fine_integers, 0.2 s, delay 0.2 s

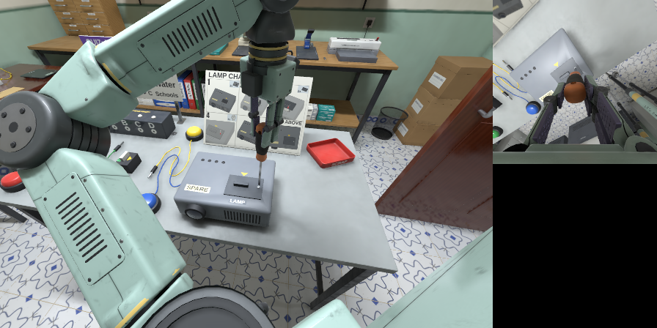R 524 -227 292, 0 0 -100, -96 -29 0, 31. Base. Head -27 45. Camera 229 -37 541, 63 -32 -71, -45 -89 0
52450,-22734,29169,25249,-18648,24,3144,0,0,0,-4702,7838

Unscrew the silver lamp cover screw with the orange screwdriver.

52279,-22840,29152,13659,-28265,-9,131,-1,0,0,-4693,7835
